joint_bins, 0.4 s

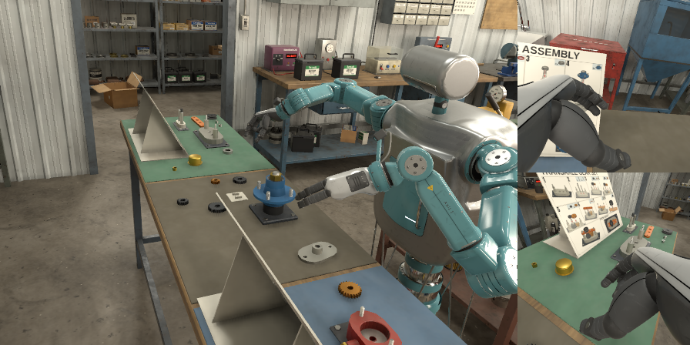R joints 81 98 -70 128 46 -74 126, 466 -501 135, 55 13 -82, 23 -97 0, 36, tips 15 12 125, 15 82 126, 6 43 74. L joints 61 43 -21 118 57 -80 80, 563 176 234, 23 -73 -64, -96 -29 0, 70, tips 15 -4 125, 21 -90 126, 4 -90 125. Torso joints 258. Base. Camera 1004 925 657, -34 -85 -40, -94 35 6

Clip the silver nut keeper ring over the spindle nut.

115 133 110 113 91 130 188 97 128 128 128 128 128 128 128 128 128 128 128 128 128 128 128 128 188 128 128 128 128 128 128 128 128 128 128 128 128 128
